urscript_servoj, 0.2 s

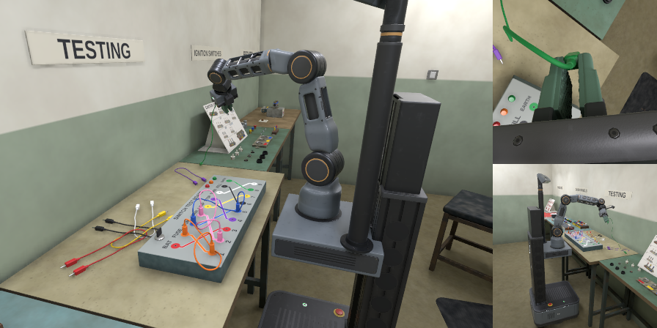R joints 16 9 92 -38 67 35, 479 -227 325, 8 -61 -79, -65 -63 42, 11. Torso joints 434. Base. Camera 35 958 532, 27 -90 -34, -96 -29 2
servoj([0.2724, 0.1495, 1.6122, -0.6555, 1.1773, 0.6083])
rq_move(225)
set_torso([0.434])
set_base([0.000, 0.000, 0.0000])

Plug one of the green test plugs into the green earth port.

servoj([0.2254, 0.0995, 1.7930, -0.6618, 1.0877, 0.8551])
rq_move(255)
set_base([0.000, 0.000, 0.0002])
